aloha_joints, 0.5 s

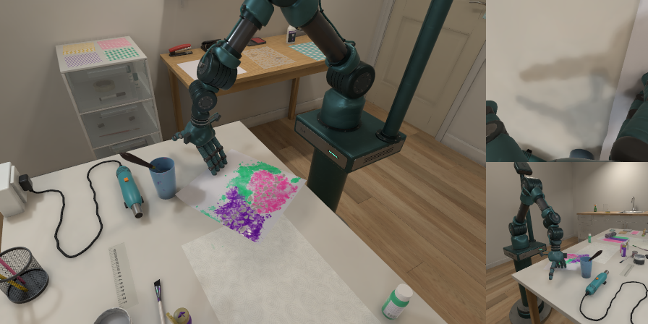R joints 4 42 107 10 25 -127, 593 -95 21, 9 -17 -98, -46 86 -19, 126, tips 0 -103 125, 35 98 131, 12 102 130, -12 98 131, -35 102 129. Camera 860 700 667, -38 -67 -63, -87 49 2
[0.069, 0.730, 1.868, 0.179, 0.430, -2.216, 1.00, 0.000, -0.103, 0.125, 0.035, 0.098, 0.131, 0.012, 0.102, 0.130, -0.012, 0.098, 0.131, -0.035, 0.102, 0.129]

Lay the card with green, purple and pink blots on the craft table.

[0.105, 0.688, 1.988, 0.197, 0.355, -2.159, 1.00, 0.000, -0.104, 0.125, 0.035, 0.104, 0.127, 0.012, 0.105, 0.126, -0.012, 0.103, 0.129, -0.035, 0.102, 0.129]
